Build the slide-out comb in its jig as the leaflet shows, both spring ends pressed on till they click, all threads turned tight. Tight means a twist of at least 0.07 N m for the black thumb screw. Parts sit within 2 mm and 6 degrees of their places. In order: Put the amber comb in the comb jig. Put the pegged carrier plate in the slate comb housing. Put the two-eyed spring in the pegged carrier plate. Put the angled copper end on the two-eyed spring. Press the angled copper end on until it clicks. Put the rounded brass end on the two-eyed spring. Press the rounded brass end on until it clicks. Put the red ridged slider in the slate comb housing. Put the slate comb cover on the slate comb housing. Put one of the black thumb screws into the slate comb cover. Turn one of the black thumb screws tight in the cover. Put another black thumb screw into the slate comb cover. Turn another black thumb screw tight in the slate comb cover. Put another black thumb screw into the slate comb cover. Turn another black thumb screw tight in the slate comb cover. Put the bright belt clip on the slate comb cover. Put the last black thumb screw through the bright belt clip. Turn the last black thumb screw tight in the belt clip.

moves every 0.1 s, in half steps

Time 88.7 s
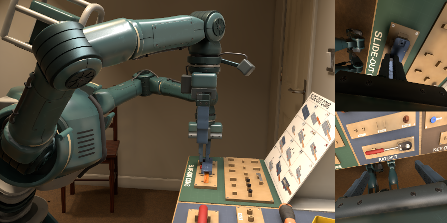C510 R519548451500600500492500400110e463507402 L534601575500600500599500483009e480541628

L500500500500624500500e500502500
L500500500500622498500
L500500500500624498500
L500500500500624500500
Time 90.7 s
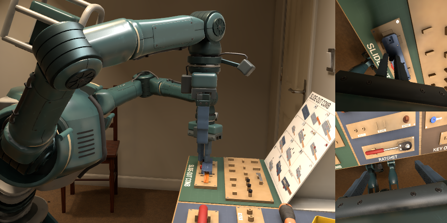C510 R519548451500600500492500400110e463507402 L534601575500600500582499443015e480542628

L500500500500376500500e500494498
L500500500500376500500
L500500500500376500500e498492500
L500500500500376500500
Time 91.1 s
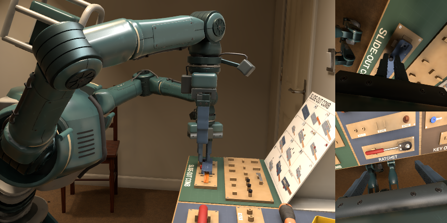C510 R519548451500600500492500400110e463507402 L534601575501600500596499528015e479541628

L500500500500376500500
L500500500500376500500e500492498
L500500500500376500500
L500498500500376500500
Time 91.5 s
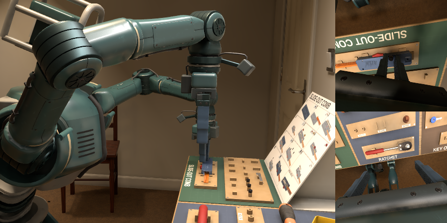C510 R519548451500600500492500400110e463507402 L534601575501600500538499592015e480540627

L500500500498376500500e499492498
L500500500498376500500
L500500500500376500500
L500500500500376502500e500492498
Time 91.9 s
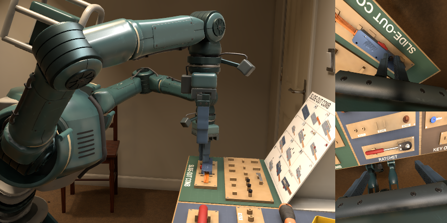C510 R519548451500600500492500400110e463507402 L534601575500600500452500588015e479539627

L500500500500376500500
L500500500500376500500
L500500500500376500500e498494500
L500500500500376500500
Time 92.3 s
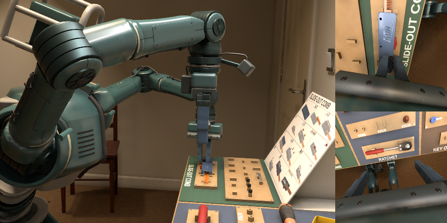C510 R519548451500600500492500400110e463507402 L535601575500600500402500518015e479538627

L500498498500376500500e499488498
L500500500500384500500
L500500500500426500500
L500500500500470500500
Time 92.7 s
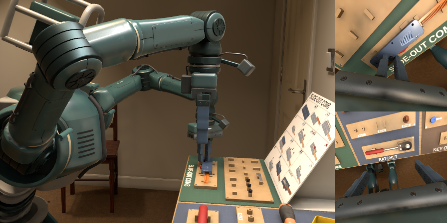C510 R519548451500600500492500400110e463507402 L534601575500600500411500454015e479536626

L500500500
hold
L500500500500510500485
L500500500500550500500
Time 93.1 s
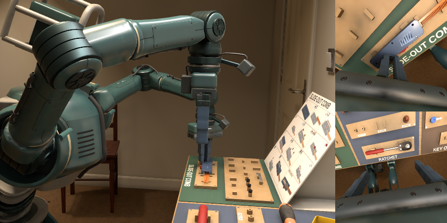C510 R519548451500600500492500400110e463507402 L534601575500600500411500455011e479536626

L500500500500594500500e500502502
L500500500500620500500
L500500500500624500500
L500500500500624500500e500506502
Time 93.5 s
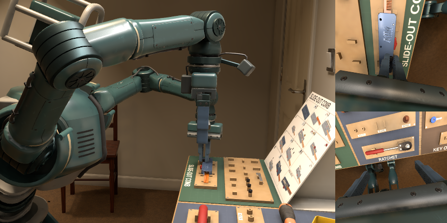C510 R519548451500600500492500400110e463507402 L534601575500600500408500539009e479538627

L500500500500624500500
L500500500500624500500
L500500500500624500500e500506502
L502500500500624500500
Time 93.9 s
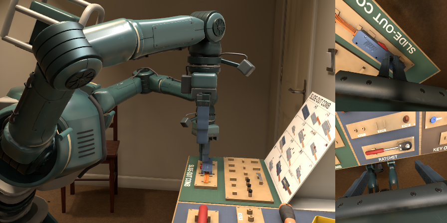C510 R519548451500600500492500400110e463507402 L534601575500600500462500593009e479539627

L502500500500624500500
L500500500500624500500e500504502
L500500500500624500500
L500500500500624500500
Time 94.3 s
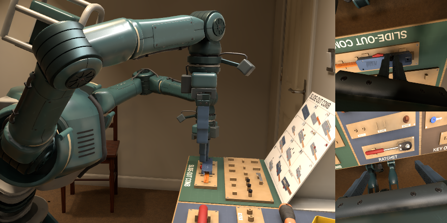C510 R519548451500600500492500400110e463507402 L534601575500600500548500587009e480540628

L500500500500624500500e500504500
L500500500500624500500
L500500500500624500500
L500500500500624500500e500504502
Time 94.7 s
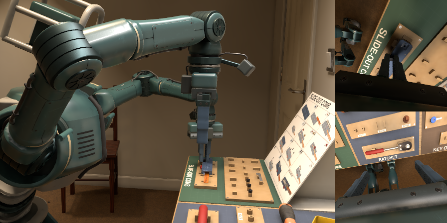C510 R519548451500600500492500400110e463507402 L534601575500600500598500517009e480542628

L500500500500624500500
L500500500500624500500
L500500500500624500500e500502500
L500500500500624500500
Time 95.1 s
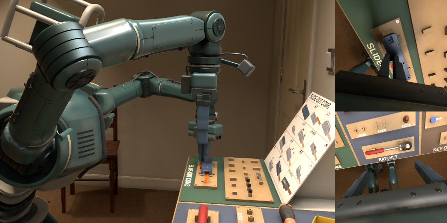C510 R519548451500600500492500400110e463507402 L534601575500600500567500426009e480542628

L500500500500624500500
L500500500500624500500e500504502
L500500500500624500500
L500500500500624500500
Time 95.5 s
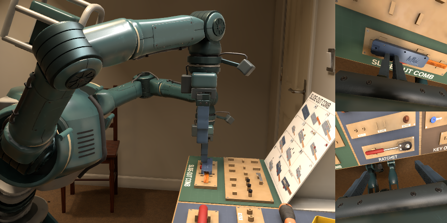C510 R519548451500600500492500400110e463507402 L534601575500600500485500401009e480543628

L500500500500616500500e500500500
L500500500500574500500
L500500500500530500500
hold
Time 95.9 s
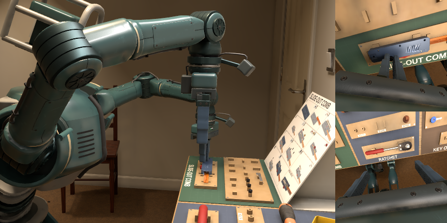C510 R519548451500600500492500400110e463507402 L534601575500600500444500417009e480543628

hold
L500500500500450500510
L500500500500400500506
L500500500500378500500e500494498
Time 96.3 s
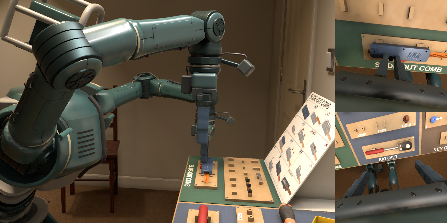C510 R519548451500600500492500400110e463507402 L534601575500600500485500401015e480544628

L500500500500376500500
L500498500500376500500
L500500500500376500500e500494498
L500500500500376500500
